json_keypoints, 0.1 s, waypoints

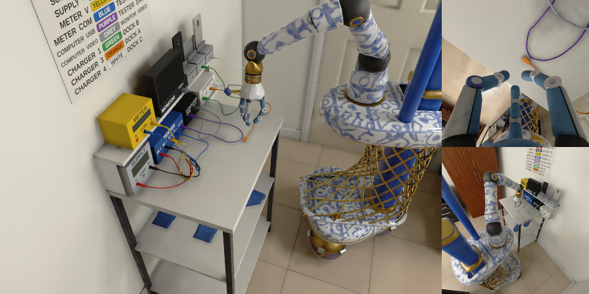R 511 214 926, 4 23 -97, -22 -95 -24, 25, tips 0 -20 147, 17 11 147, -18 10 147. Base. Camera 467 1266 1749, 11 -73 -67, -99 -11 -4
{"arm": {"points": [505.3, 185.5, 1042.7, 515.5, 234.8, 931.4, 505.7, 192.2, 920.8], "thumb": [0.0, -20.4, 146.9], "index": [17.5, 10.7, 147.1], "middle": [-18.0, 9.9, 146.9]}, "base": [0.0, 0.0, 0.000]}

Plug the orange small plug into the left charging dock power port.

{"arm": {"points": [498.7, 224.3, 1046.6, 507.0, 247.5, 927.0, 493.5, 204.5, 926.2], "index": [17.4, 10.7, 147.1], "middle": [-18.9, 10.6, 146.9]}, "base": [0.4, -0.3, -0.001]}
